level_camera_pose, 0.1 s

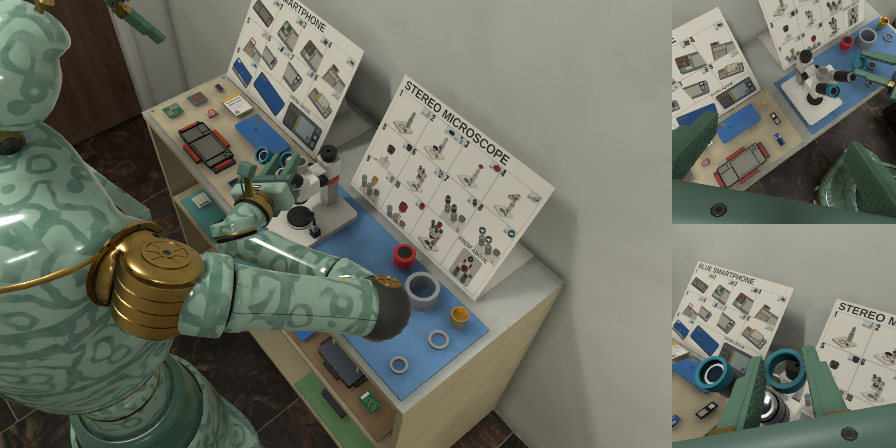R -94 854 802, 35 11 93, 88 -37 -29, 32. L -304 642 966, 61 80 4, -12 14 -98, 110. Base. Camera 1139, 0 80 61, 100 0 0
R476714451535511593588463471032 L424661491561580504488514402110 B500500500

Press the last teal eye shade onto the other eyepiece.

R470717449535509593588463471022
